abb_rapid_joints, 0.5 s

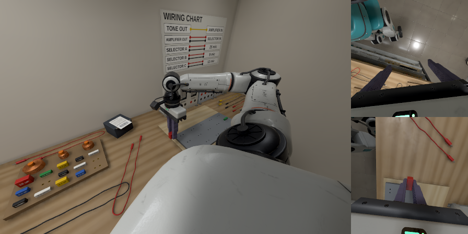R joints 62 101 -60 122 -85 89 -40, 302 -451 962, 0 0 -100, 89 -46 0, 19. L joints 144 77 -101 126 125 -115 55, 270 330 1143, 0 0 -100, 0 100 0, 128. Torso joints 371. Base. Head -64 35. Camera 108 -79 1358, 36 -74 -57, -90 -44 0
T_ROB_R: MoveAbsJ [62.1,100.6,-60.3,122.2,-84.6,89.4,-39.8], vmax, fine, tool0;
T_ROB_R: g_MoveTo 18.7;
T_ROB_L: MoveAbsJ [143.6,77.4,-101.4,125.6,125.2,-115.3,55.2], vmax, fine, tool0;
T_ROB_L: g_MoveTo 128.0;
Set_torso [370.9];
Set_base [0.0,0.0,0.0];
Set_head [-64.2,34.8];

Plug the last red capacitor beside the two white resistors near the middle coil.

T_ROB_R: MoveAbsJ [65.4,73.6,-56.8,111.5,-92.9,101.2,-27.0], vmax, fine, tool0;
T_ROB_R: g_MoveTo 0.0;
T_ROB_L: MoveAbsJ [143.5,77.5,-101.5,125.7,125.1,-115.2,55.1], vmax, fine, tool0;
Set_torso [371.7];
Set_base [-0.1,0.0,0.0];
Set_head [-64.1,34.8];
